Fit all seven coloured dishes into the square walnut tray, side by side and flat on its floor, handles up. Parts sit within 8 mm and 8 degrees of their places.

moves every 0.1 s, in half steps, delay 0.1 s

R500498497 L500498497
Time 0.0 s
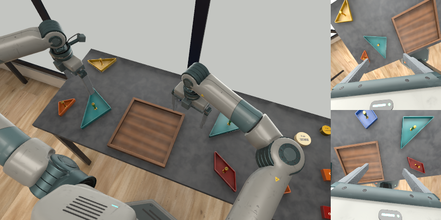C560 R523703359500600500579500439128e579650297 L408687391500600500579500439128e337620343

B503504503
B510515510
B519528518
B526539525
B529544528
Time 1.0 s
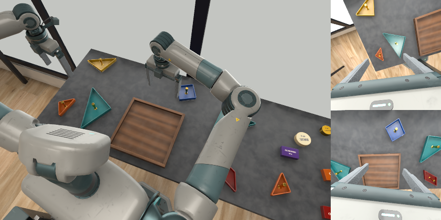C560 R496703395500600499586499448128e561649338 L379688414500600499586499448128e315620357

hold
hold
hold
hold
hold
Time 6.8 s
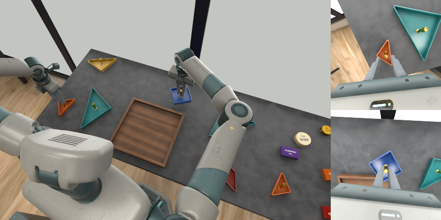C560 R518738412500600501589500455015e560668339 L357745407500600500586500448040e312627355

R437492379497486500500e539512473
R437498379497486500500
R436500381497486500500
R436502384499486501500
R435506382499486501500
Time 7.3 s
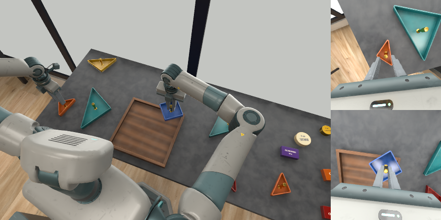C560 R504737388500600501593500465015e569670333 L357745407500600500586500448040e312627355

R438516382499486501500
R441524388497486500500
R453532410497490500500
R468534438497492500500
R483524465
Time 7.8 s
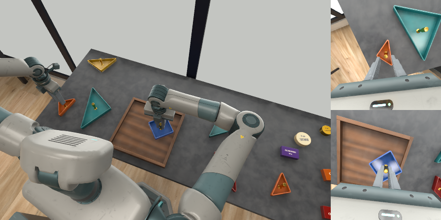C560 R492741366500600501596500473015e570674331 L357745407500600500585500448040e312627355

hold
hold
R500498497
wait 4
R501500499
hold
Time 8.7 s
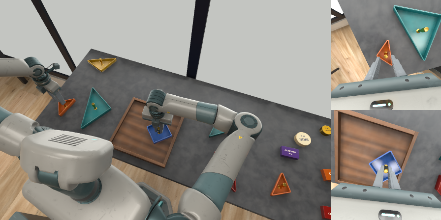C560 R491744363500600500597500475015e569676331 L357745407500600500585500448040e312627355

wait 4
R501496499
hold
hold
R501504499 L500518500
R503512497501502501500 L499538501
R503524497 L500548500
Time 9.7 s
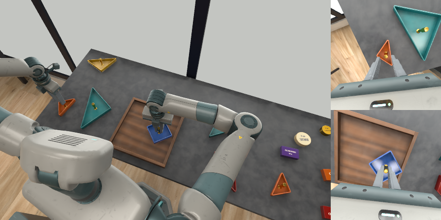C560 R491744363500600500597500475015e569677331 L357745408500600500585500448040e312628355

R501528499 L499544499
R500528497 L500530497
R500522497 L500518497
R500514497
R500508497
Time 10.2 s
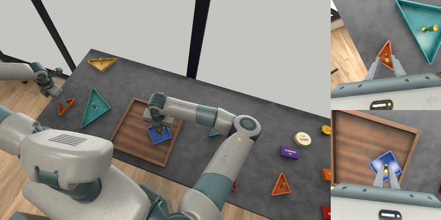C560 R491750363500600500597500474015e570680330 L357754408500600500586500448040e312633358

hold
hold
hold
hold
R500500497500500500525 L501496499500500500460
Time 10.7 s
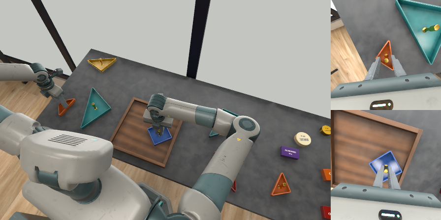C560 R491751363500600500597500474015e569681330 L357754408500600500585500448040e312634359

hold
hold
L500498497
R501488499 L500488497
R503472497 L500470497
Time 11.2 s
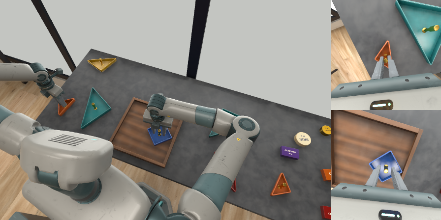C560 R491751363500600500597500474040e569681330 L357754408500600500585500448015e312633358

R511446500 L514442497
R528420502 L538414494
R555414508 L566404490500498500500
R585428514 L593412488
R610454517 L614434483500496500500
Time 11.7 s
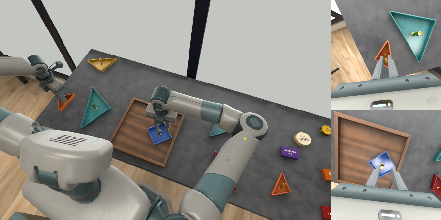C560 R497738364500600500597500474040e573674329 L364740407500600500586500449015e312628356

R622472521 L625454480
R622482521 L626470475500496500500
R617488521 L619482474
R611492518 L614488472499496499500
R611496518 L612494470e552702579
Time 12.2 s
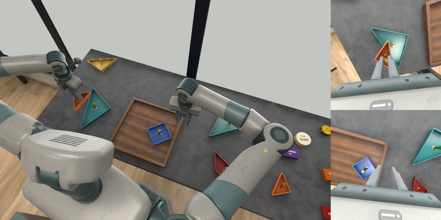C560 R524733369499600500597500474040e589668314 L392732402500600500587500451015e315654369

R614498518 L616496466500496500500e585700587
R618498520 L623496461501496501500e611668595
R624500519 L629496456e627624599
R628502521 L630496451500496500500e630574596
R628504521 L628496447e632538593
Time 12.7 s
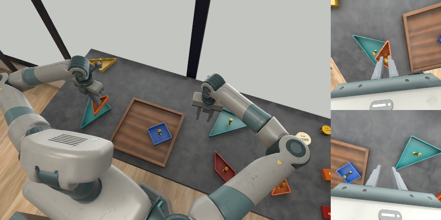C560 R550733374499600500597500474040e597667303 L418732394499600500589501454015e337686388

R627508522 L627496443500496497500e632512587
R625516521 L622498439e635494581
R621530520 L621498435499496499500e642478577
R614544518 L618498432499496499500e646464570
R587550512 L619496428499496499500e651456564
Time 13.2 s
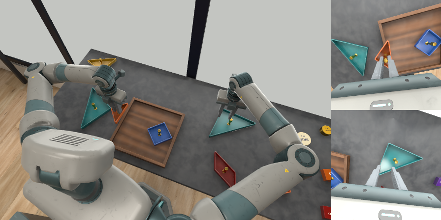C560 R576738379499600499597501474040e600668297 L445732382500600500590500456015e367685406

R555550508 L616496425499496499500e656456552
R524534503 L612496421499496499500e661452541
L609498418499496499500e665468525
L606498415e665484511
R499498499 L604498411499496499500e661476502
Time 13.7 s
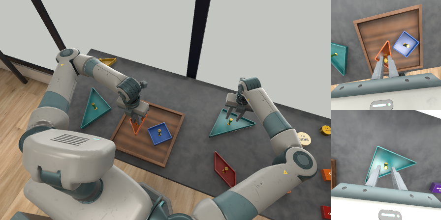C560 R583745380500600500597500474040e600671297 L467732367499600500591501459015e395678414

L603500410e662474490
L600504407500496500500
L591524410500496500500
L580546416
L556560440500498497500
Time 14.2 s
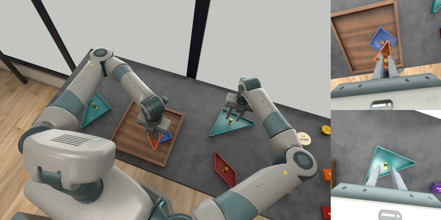C560 R584745380500600500597500474040e600671297 L489734348499600500592501461015e431675411

L531560463
L511540485
L500520494
L499504499
hold
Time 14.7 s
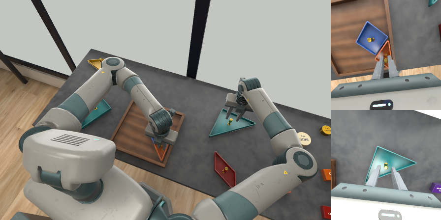C560 R583745380500600500597500474040e600671297 L494744342500600500592500462015e441683406

hold
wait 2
R496498499 L496498502
R494498500
L496498502
hold
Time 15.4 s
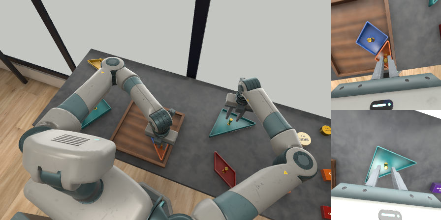C560 R583745380500600500597500474040e600671297 L494744342500600500592500462015e441683406

hold
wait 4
R498508496 L497498494
R500520494 L497498489
R498532493 L497504489
R498534496 L498512493
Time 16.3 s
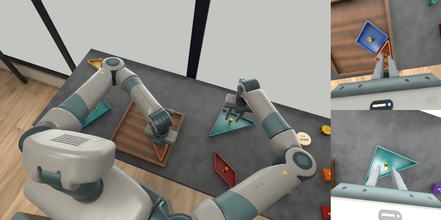C560 R583747380500600500597500474040e600672297 L494744341500600500592500462015e441684406

R497532497 L497524497
R497526500 L499532499
R497518500 L500530503
R499512499 L502524507
L502518507
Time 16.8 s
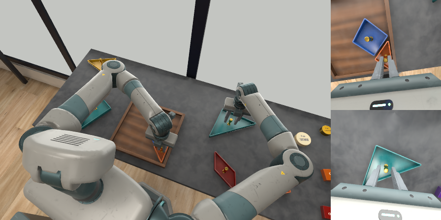C560 R583754380500600500597500474040e599675297 L494749341500600500592500461015e441687405

L502514507
hold
R499500501500498500460 L503514508501498501525
hold
hold
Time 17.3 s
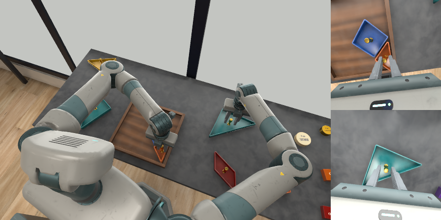C560 R583755380500600500597500475015e599676297 L495751342500600500592500462040e439688406

hold
R499492499 L497502500
R499478499 L497486500
R496456499 L494464503
R484420496500502500500 L482430516501500499500
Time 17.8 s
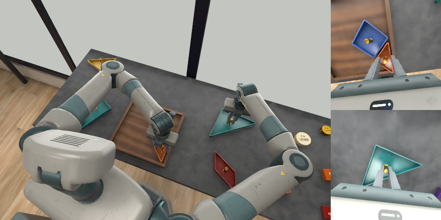C560 R583753380500600500597500475015e599676297 L495750342499600500593500462040e439688406

R470392491500506500500 L464408532
R441388484500510500500 L438416558
R414406478500514500500 L418438577
R390440472500516500500 L403462590
R377468468500518500500 L397476593
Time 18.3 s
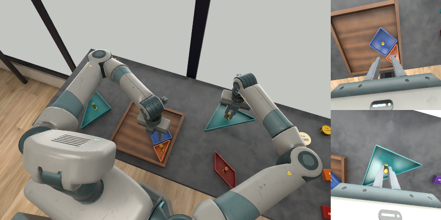C560 R573734377500600500595500469015e601667296 L485735353501600500593500462040e428677412

R370488467500518500500 L392486590
R367494464499520501500 L389492588
R367496464499520501500 L386496585
R367498464499520501500 L386498582
R367498464499520501500 L384498578e333478465
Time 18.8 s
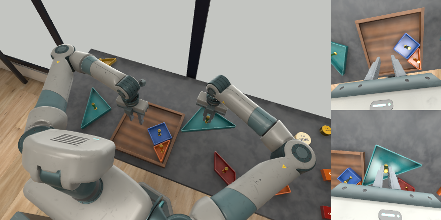C560 R546732370500600500589500455015e598666301 L462732373501600500593499462040e392673415

R367498464499520501500 L381498575
R370498464500520500500 L380498571
R370498464500520500500 L379500568
R371498462501520501500e439504569 L377502565
R371496462500520503500 L375504561
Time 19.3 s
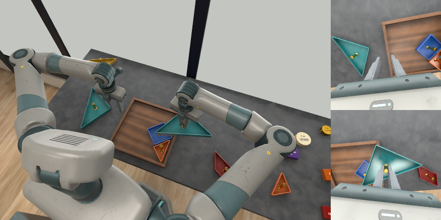C560 R515732363501600500581499441015e586669317 L434733390501600499593499462040e349667401

R371496462500520503500 L373508557
R371496462499520501500 L373516551
R371498462500520500500 L376532549
R370498464500520500500 L384546543
R370498464501520501500 L413554529
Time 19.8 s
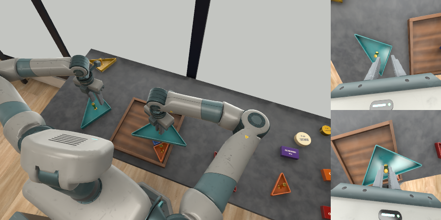C560 R489732356501600500572500430015e572669330 L409737401501600499593499462040e328664385

R374500465500520503500 L447552516
R393522469500516503500 L478534507
R417548475499512501500 L493516502
R450564483500508500500
R477560490
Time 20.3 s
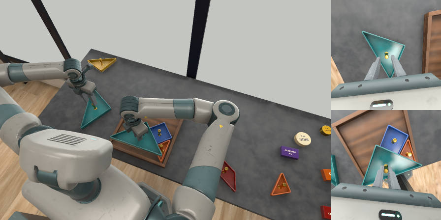C560 R466737350500600500562500422015e551674343 L400745405500600500593500462040e321663377

R493538493
hold
R500502497
hold
hold
hold
